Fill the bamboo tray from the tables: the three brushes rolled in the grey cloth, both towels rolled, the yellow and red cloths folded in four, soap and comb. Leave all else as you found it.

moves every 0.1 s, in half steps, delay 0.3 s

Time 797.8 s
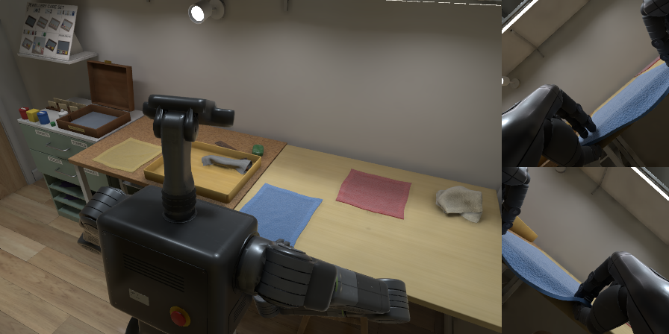C533 R521711454527558577509419558001t516530623i521546624m505547624r487547621l472549610e579680382 L484711472543559569460581456009t515476624i521452624m504452626r488453621l472451609e378694454

Lt501485496i499510496
Lt501484496
R502500501498500501500t501515496 L499502502498500501500t501484495
R505490505487500505500e510484506 L502492506489500505500
R506480509478500510500e517470508 L503482510478500510500t501484495
R507472513472500513500 L505474513471500514500
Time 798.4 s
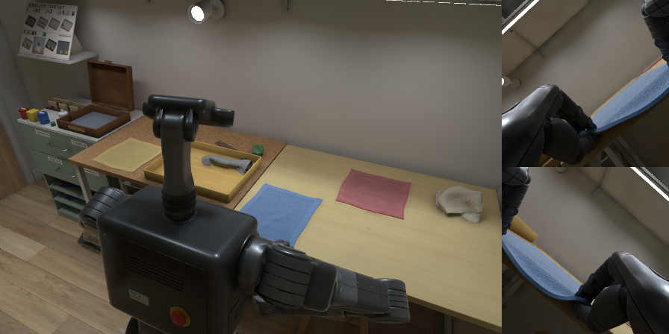C533 R521711454527558577509419558001t516530623i521546624m504546625r487547621l472549610e579680382 L484710472543558569460581457001t516468624i522453625m504452626r488453621l472451609e378694454

R507470513471500514500 L505470513469500514500
R509472512469500514500 L505472513469500516500
R508476514467500515500 L505476513467500517500
R508478514465500515500 L506478515467500515500e528480542
R508480514465500515500e518452520 L508478516467500515500e530476544
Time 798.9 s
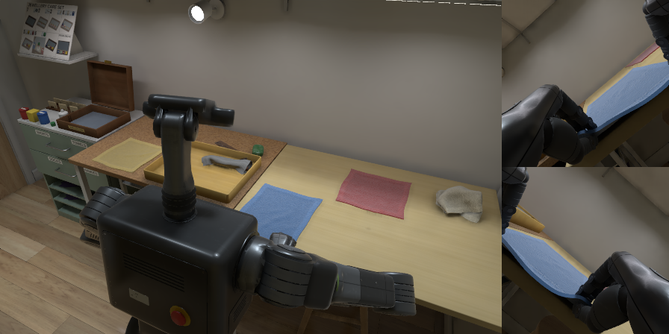C533 R523706456521575563516434573001t516530624i521546624m504546625r487547621l472549610e584672383 L484706474537575555453566442000t516468624i523453625m504453626r488453621l472451609e380691459

R508480514467500515500 L508480516467500515500e532476543
R508480516467500515500 L508480514465500517500e533476539
R510484516467500515500t501516495 L508486514465500517500
R510488516467500515500 L508488516467500515500
R510492516467500515500 L509492518467500515500
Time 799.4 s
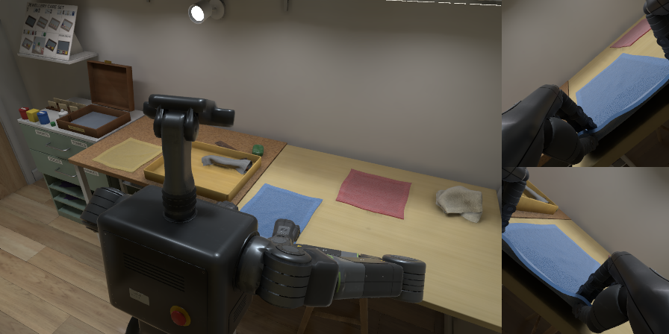C533 R524702458511590542523457587001t516530624i521546624m504546625r487547621l472549610e587663387 L486702477526590535446544428000t516468624i523453625m504453626r488453621l472451609e386687467

R509492518467500515500 L509492518469500514500
R509492518467500515500 L509492518469500514500
R508494516467500515500 L509494518469500514500
R508494516469500514500e499470519 L509492518467500515500
R509494518469500514500 L509494518467500515500
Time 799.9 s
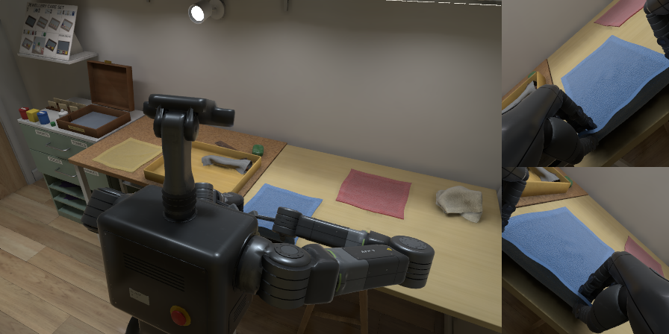C533 R526700462497599512527489596000t515530624i520545624m504546625r487547621l472549610e589652391 L488700481512599505442511419000t516469624i523454624m504453625r488453621l472451609e395681475

R511498520465500515500 L509498520465500515500
R512504522463500518500 L510504522465500517500
R512506522463500518500 L512506522463500518500
R512508522463500518500 L512508522465500517500
R512508522463500516500 L512508522465500515500
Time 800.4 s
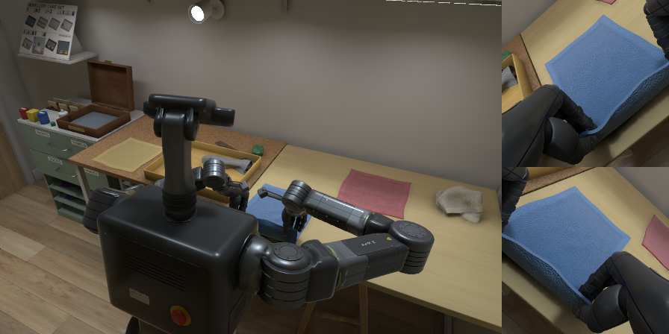C533 R529700466483597484526520594000t515530624i520545624m504546625r487547621l472549610e588647396 L490700485498597476443480421000t516469624i523454624m504453625r488453621l472451609e404677480

R510508522465500515500 L510510522465500515500
R507510519471500514500 L509512518469500514500
R505514513476500512500 L508514514474500513500
R507518511478500510500 L505516513480500509500
R507518511480500509500 L505516511480500509500e526488506
